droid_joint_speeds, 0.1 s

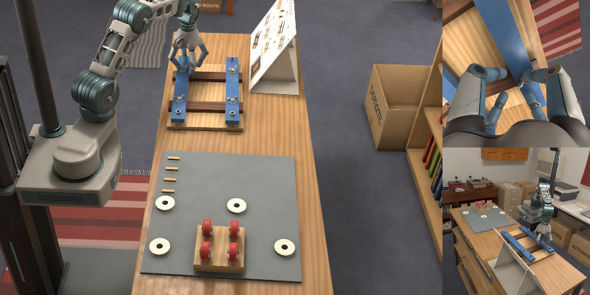R joints -75 18 40 71 0 69 -54, 362 560 79, 0 0 -100, -37 93 0, 58, tips 0 -38 157, 34 0 156, 0 39 157, -39 0 158. Torso joints 588. Base. Camera 515 -1280 1308, -1 75 -67, 100 3 2

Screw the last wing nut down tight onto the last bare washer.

[-0.14, 0.04, -0.20, 0.44, 0.10, -0.25, 0.00, 0.64, 0.000, 0.000, 0.000, 0.017, 0.000, 0.003, 0.000, 0.000, 0.000, 0.000, 0.000, 0.000, 0.001, 0.000, 0.000, 0.00]
